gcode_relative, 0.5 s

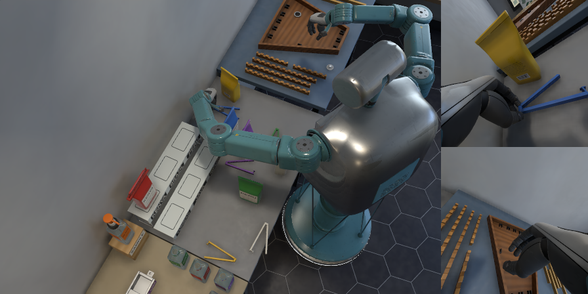R 540 -213 240, 0 0 -100, 100 0 0, 22, tips 15 28 124, 21 65 125, 4 65 125. L 610 281 37, -2 -2 -100, -75 67 1, 5, tips 13 -35 124, 21 -59 126, 5 -51 123. Base. Camera -322 725 1641, 41 -20 -89, -54 -84 -6

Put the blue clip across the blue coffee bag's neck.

T2 G91 G1 X-7.5 Y5.6 Z94.5 A0.0 B0.0 C0.0 S0.0
